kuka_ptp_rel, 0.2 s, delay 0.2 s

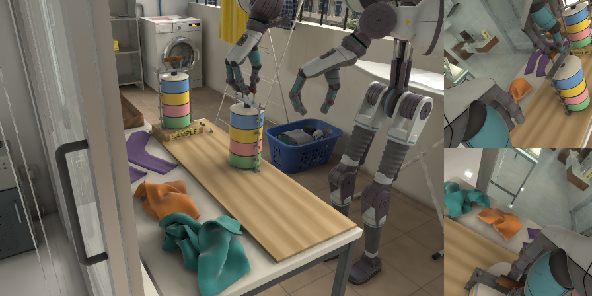R joints 102 26 -101 93 69 -75 77, 725 4 285, -23 1 -97, 97 -10 -23, 10, tips 21 39 154, 34 69 155, 9 72 155. L joints 84 62 -80 110 70 -54 21, 672 243 286, 0 0 -100, -86 50 0, 40, tips 22 -28 153, 34 -88 155, 9 -88 154. Torso joints 561. Base. Camera 1352 904 621, -46 -77 -45, -86 51 1

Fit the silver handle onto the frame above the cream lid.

R: PTP_REL {A1 0.07, A2 0.00, A3 0.05, A4 0.02, A5 0.06, A6 -0.07, A7 -0.01}
R: GRIP(14.0)
R: SET_thumb({thumb_x 0.6, thumb_y -1.2, thumb_z 0.3})
R: SET_index({index_x 0.2, index_y 1.4, index_z 0.2})
R: SET_middle({middle_x 0.1, middle_y 1.2, middle_z 0.2})
L: GRIP(39.8)
